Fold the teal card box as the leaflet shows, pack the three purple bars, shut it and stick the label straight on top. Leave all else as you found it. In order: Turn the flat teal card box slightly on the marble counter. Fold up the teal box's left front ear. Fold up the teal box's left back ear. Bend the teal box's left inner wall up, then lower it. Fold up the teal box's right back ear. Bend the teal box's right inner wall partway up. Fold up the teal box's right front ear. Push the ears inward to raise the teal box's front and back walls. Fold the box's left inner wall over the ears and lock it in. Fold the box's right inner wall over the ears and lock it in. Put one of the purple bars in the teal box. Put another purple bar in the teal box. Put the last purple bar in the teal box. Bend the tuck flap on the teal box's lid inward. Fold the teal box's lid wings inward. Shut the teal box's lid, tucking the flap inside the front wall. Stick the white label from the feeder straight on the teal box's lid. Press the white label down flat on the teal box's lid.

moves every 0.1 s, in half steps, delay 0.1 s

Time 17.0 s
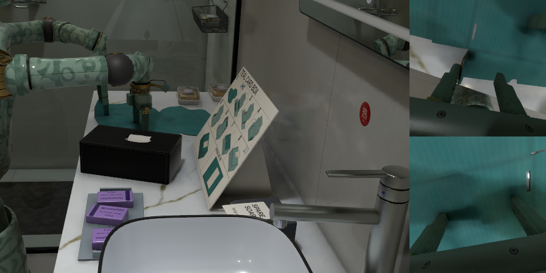C522 R452664678501600500538500407096e443595609 L417653701510598483537480409036e358601758

L516530467482502497500
L515538471489500495500
L511540476
L506528487498500499500
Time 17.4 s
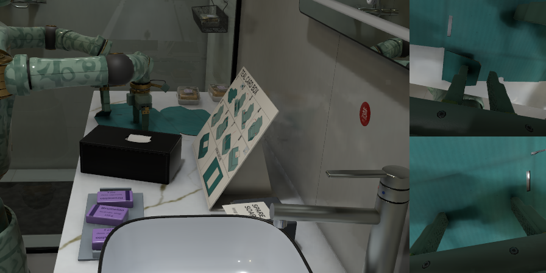C522 R452664678501600500538500407096e443595609 L420659694512595472536470412030e359609756

hold
L502502501
L502496501
L501470504505500504500
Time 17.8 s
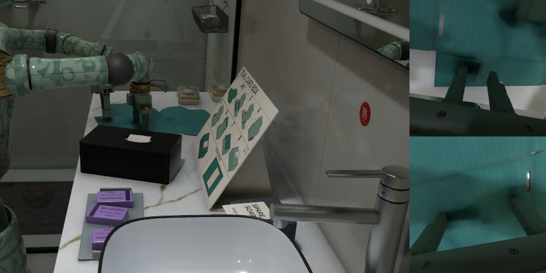C522 R452664678501600500538500407096e443595609 L420661693512595472536469412030e360609756

L501442511513500506520
L503428532523500509500
L507432562526500512533
L510458588520500510500e492460506
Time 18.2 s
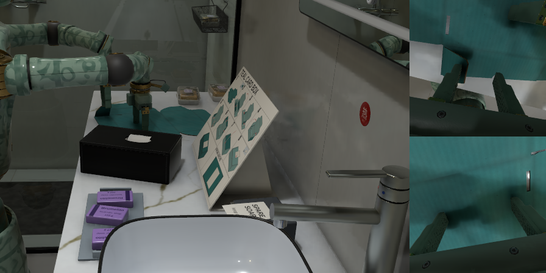C522 R452664678501600500538500407096e443595609 L421649697507598483537482409064e363595755

L514490604513502506508
L514514610507506504500
L517524607503510503504
L519534601501512504500
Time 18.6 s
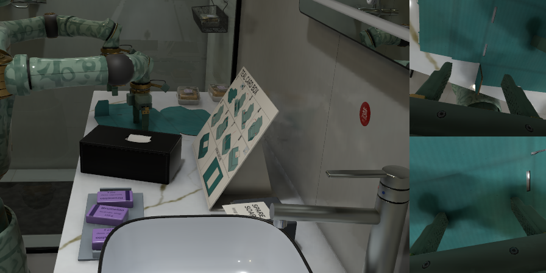C522 R452664678501600500538500407096e443595609 L423647719502600491535491407079e357596758

L518544590501512504500
L512564560
L507576527
L504564507501502498500
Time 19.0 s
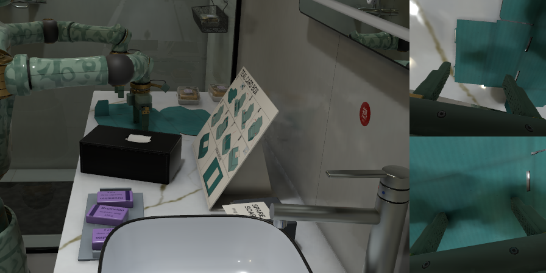C522 R452664678501600500538500407096e443595609 L426658735499600491529492405079e356604759

L504538499
L506518495
L507508492
L508506488
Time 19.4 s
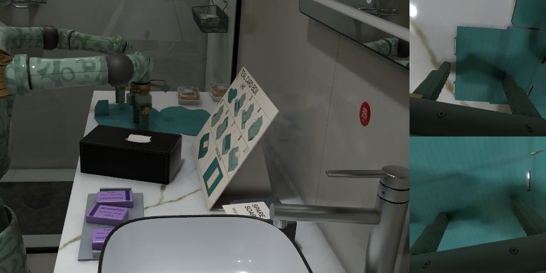C522 R452664678501600500538500407096e443595609 L426665735500600492528492404080e357607758

L509506484
L505502489
L504498493
L504496495
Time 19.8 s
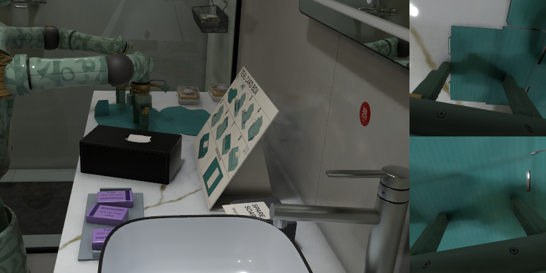C522 R452664678501600500538500407096e443595609 L427665734500600492528493404081e357607758

hold
hold
hold
L504498495504500487500
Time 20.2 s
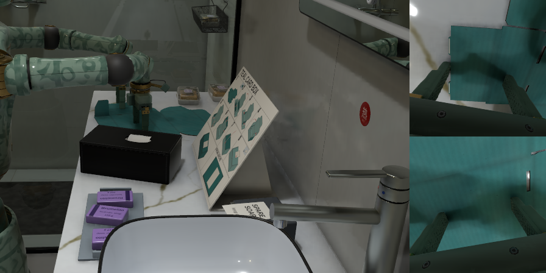C522 R452664678501600500538500407096e443595609 L427664733500600492528492404081e357606758

L504496493510500472500
L502494492512500466500
L502492492510500465500
L506490493507492469500
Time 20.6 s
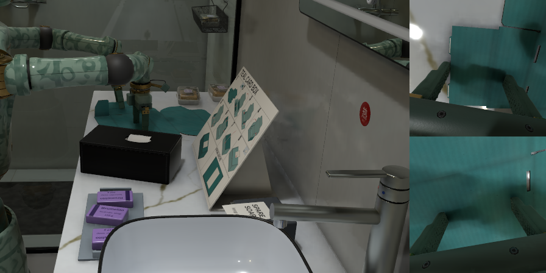C522 R452664678501600500538500407095e443595609 L427663733523597502527496404081e349608762

L510490493501482473500
L510488493494476484500
L509486498491474493500
L507476498494482498500
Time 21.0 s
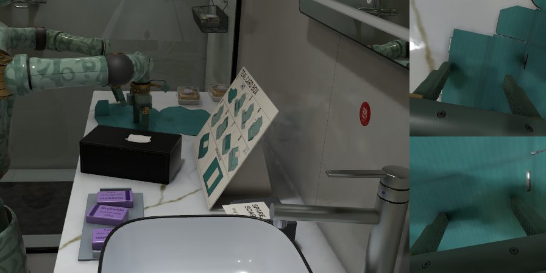C522 R452664678501600500538500407095e443595609 L429660732535594506541490409079e346609763

L507468491
L508462488497502503500
L509460482498504508495
L510458478497504512500
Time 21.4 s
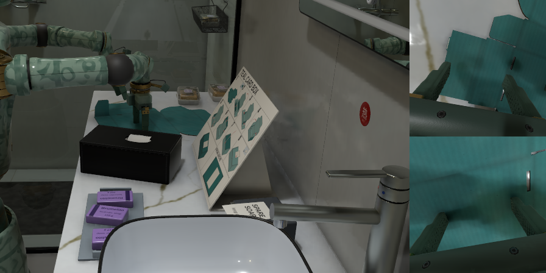C522 R452664678501600500538500407095e443595609 L430652730532594505543490410074e349604763

L511458476496504513494
L512462472496506513500
L513468468496506513494
L516472465496504513500
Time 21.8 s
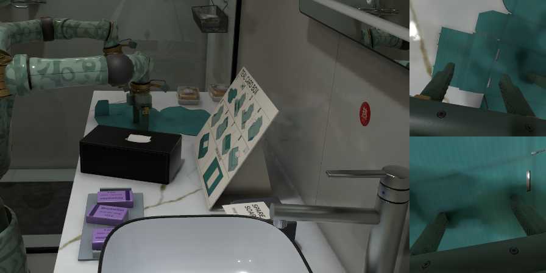C522 R452664678501600500538500407095e443595609 L432643723523597501541491409062e357597759

L517476463494504513494
L517480461495504511500
L518484459497504510495
L518490459497506510500
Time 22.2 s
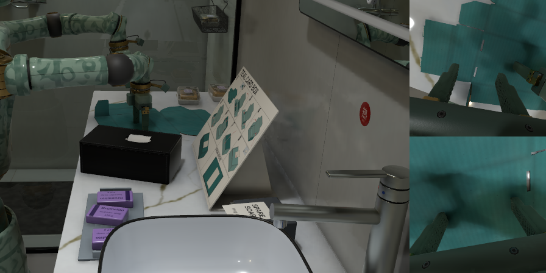C522 R452664678501600500538500407095e443595609 L435638715515599498539492408051e365592753

L518494468497506510510
L518496516496502513500
L523496565495500517507
L539502580496500513500
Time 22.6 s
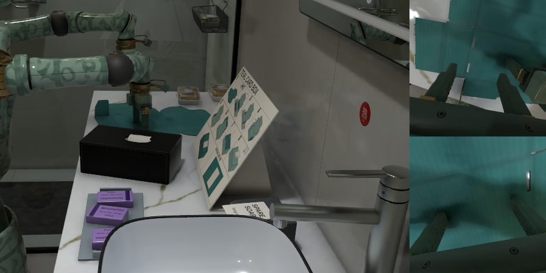C522 R452664678501600500538500407095e443595609 L439637717504600494537493408068e370591748

L559512571499500504509
L565536550500504500500
L559560534500508500503
L535578514498512501500
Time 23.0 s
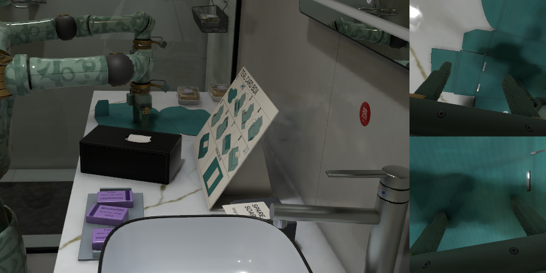C522 R452664678501600500538500407095e443595609 L451643729501600492535493407080e379595738

L514588502498514501500
L505586497500510500500
L503578497
L502556499
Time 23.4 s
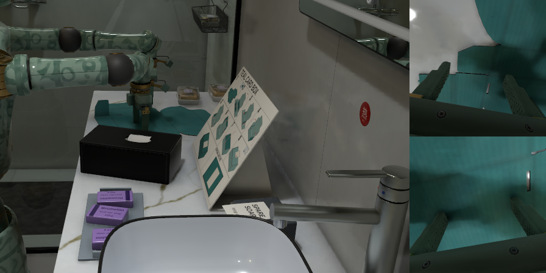C522 R452664678501600500538500407095e443595609 L453661728499600491528492404080e381605735

L502534499
L506514495
L507506490
L508506486
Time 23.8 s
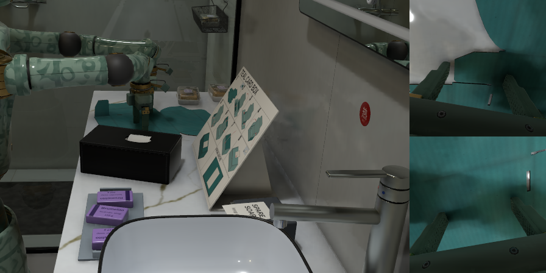C522 R452664678501600500538500407095e443595609 L453665728500600493529493404081e381607734

L508506486
L505502489496502499500
L505498491
hold
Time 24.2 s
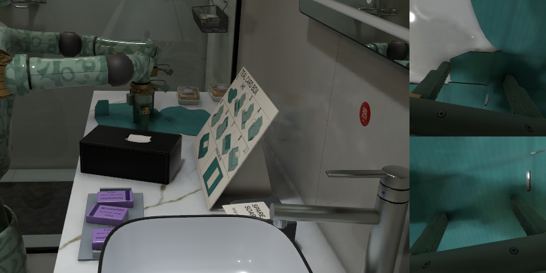C522 R452664678501600500538500407095e443595609 L453665727499600493529493404082e382607733

hold
L505498491
hold
L506498493499502498500
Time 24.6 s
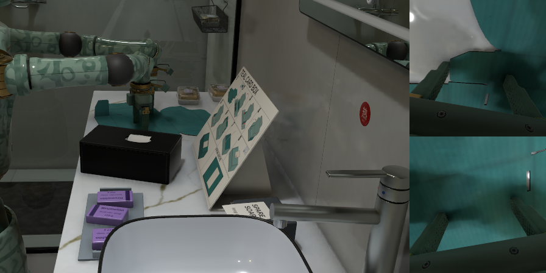C522 R452664678501600500538500407095e443595609 L453664727500600493529493404082e382607733

L506496493502502486500
L504494495508500471500
L504494495510496465500
L506492493507490469500
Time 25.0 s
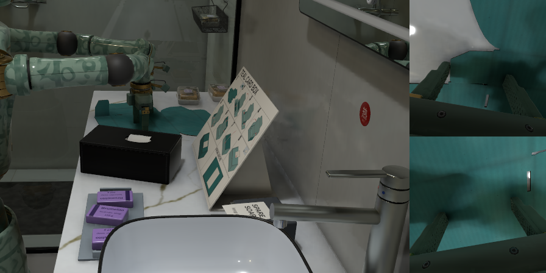C522 R452664678501600500537500407095e443595609 L454663727516599499528495404082e375608743

L508488494500480479500
L510484495495472490500
L509480490494480500500
L508476486494494507500
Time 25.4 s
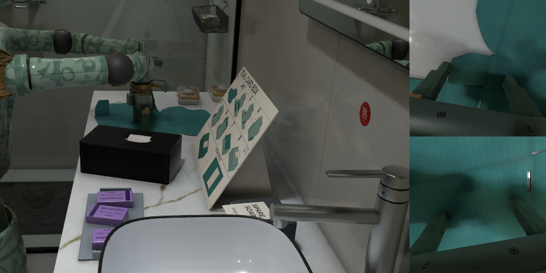C522 R452664678501600500537500407095e443595609 L455660726525597503542492410082e372607745

L508474479491504510500
L509476476486506513500
L510478474482508513500
L513480470479510515468
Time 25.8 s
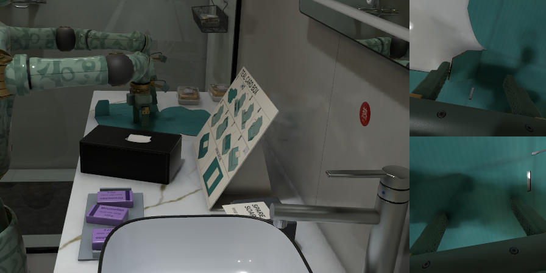C522 R452664678501600500537500407095e443595609 L457654722516598494540488409081e377603740

L514490465476508512500
L518502459473506507460
L517518463477504502500
L516530467482502497500
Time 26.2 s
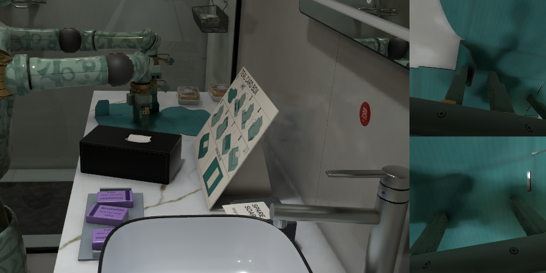C522 R452664678501600500537500407095e443595609 L460654714510597476536474411030e382604733

L514540473490500497500
L512542479496500499500
L508528488
R499522498
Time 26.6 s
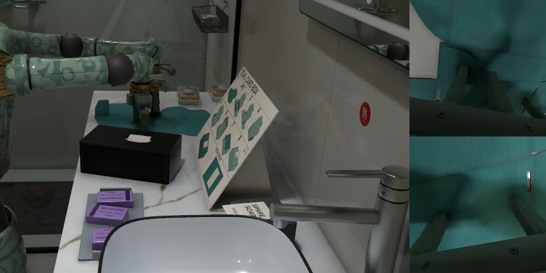C522 R452664678501600500537500407095e443595609 L462661709511595471536469412030e384609729

R499500498
R499472498 L501498502
R499432498500500500500 L499474502506500502500
R502406494502500501495 L494448500512500503520
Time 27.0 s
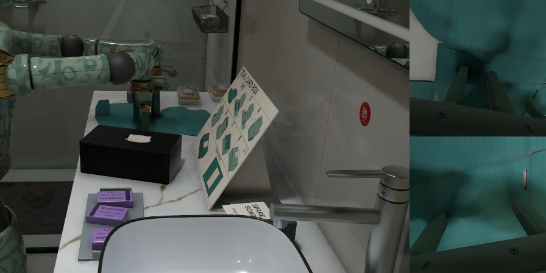C522 R452658678500600499537499407096e443591608 L462660710510596473536471411030e384607730

R532432476503496503500 L486442492519500507500
R566472459505492506494 L478448483523500509534
R585500450505492506500 L461460468524500511500
R588512448505492506495 L442474456524500511521e491464516
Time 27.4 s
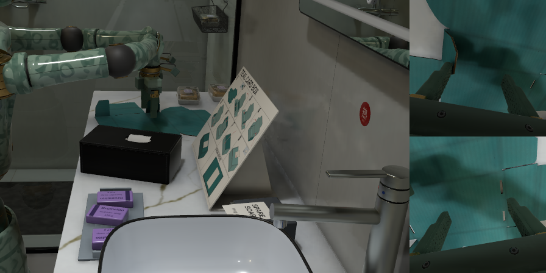C522 R464649671497600503541504409085e445588601 L457648706505599488537487408075e384599730

R588516448505490506500 L428486452522500510500
R581516450505490504500 L430498453518500509500
R553512469 L454502470
R518504489 L482502489503500503500
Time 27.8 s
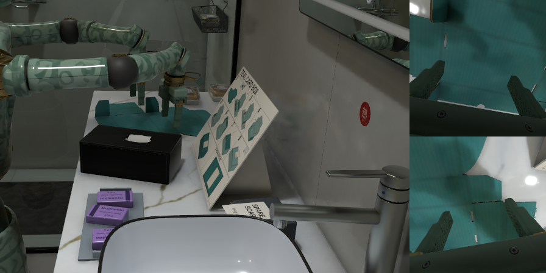C522 R480652661494600506547508412080e446594597 L445647697500600501538501407096e382594734

R500500500500500500500
hold
hold
hold
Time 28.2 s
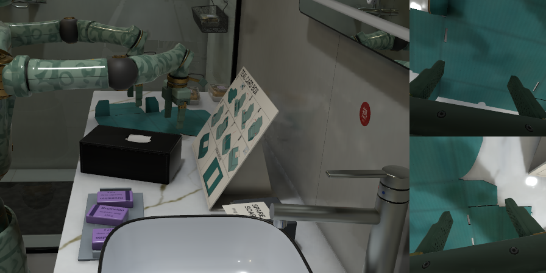C522 R481652661493600506547508412080e446594597 L444647697499600502538502407096e382594733

hold
R466474503493510494508 L482494534492500498482
R433454508489518488512 L465488569487500494464
R419462529490514491500 L456486587485500494500
R418486547493508496503 L461490578485500494500
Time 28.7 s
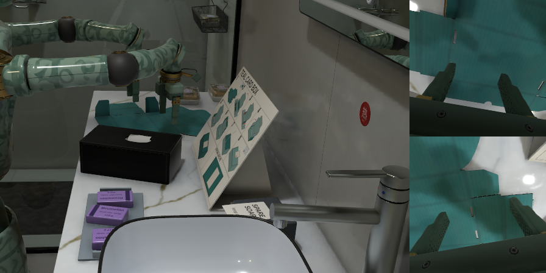C522 R472646663499600502540502408092e446587596 L440645707502600496538495407060e373595746

R423502559 L478496548
R426512560498502499500
R442534548 L498498499
R462558531
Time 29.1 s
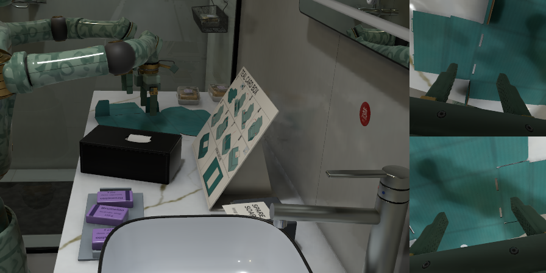C522 R455648675501600499537499407095e443586606 L436644715504599490537489408060e368596751

R481574515
R493574504
R498556499
R500532500
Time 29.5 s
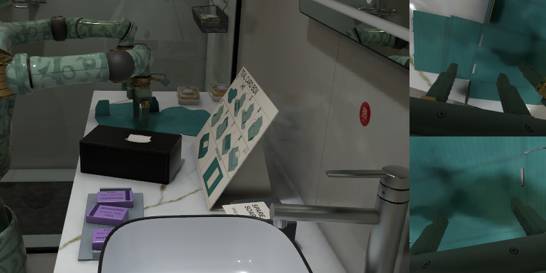C522 R452663678500600498537498407095e443595609 L436644715504599491537490408060e368596751

R498522499
R499524498
R499526498
hold
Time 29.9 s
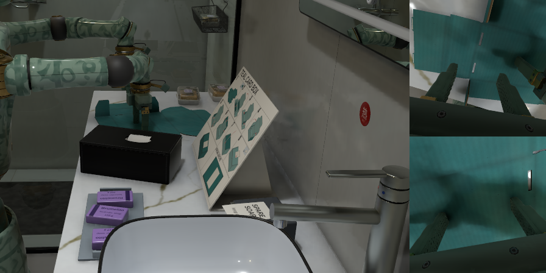C522 R452664678501600500537500407094e443596608 L435644715504599491537490408060e368596751

hold
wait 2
L503500503
L505502504
hold
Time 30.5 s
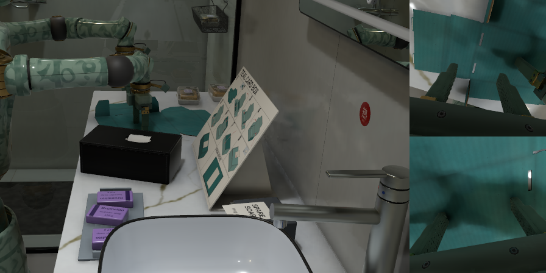C522 R452665678500600500537500407094e443596609 L435644715504599491537490408060e368596750

hold
hold
L520496458
L534494426500500500516
L510498480
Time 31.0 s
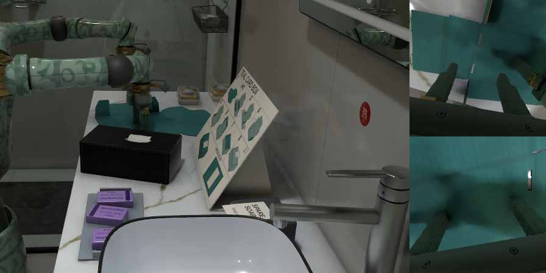C522 R452665678501600500537500407094e443596609 L438644709504599490537490408062e373595745

L475502564504502501504
L457514604501506502500
L458528602501510504500
L459540598499512504500
